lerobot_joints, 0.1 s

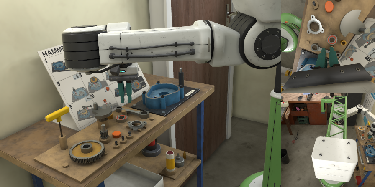R joints 42 91 97 99 -90 -83 -3, 310 -461 944, 0 0 -100, 66 -75 0, 14. Torso joints 408. Base. Camera 983 283 1376, -65 -65 -38, -68 73 -7
{"j1.pos": 42.1, "j2.pos": 91.0, "j3.pos": 97.3, "j4.pos": 98.9, "j5.pos": -89.8, "j6.pos": -82.6, "j7.pos": -2.5, "grip.pos": 15, "t1.pos": 408.4, "forward.pos": 0.0, "left.pos": 0.0, "turn_left.pos": 0.0}

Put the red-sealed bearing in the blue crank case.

{"j1.pos": 39.7, "j2.pos": 90.9, "j3.pos": 98.2, "j4.pos": 98.5, "j5.pos": -89.7, "j6.pos": -81.8, "j7.pos": 8.7, "grip.pos": 15, "t1.pos": 406.1, "forward.pos": 0.0, "left.pos": 0.0, "turn_left.pos": 0.0}
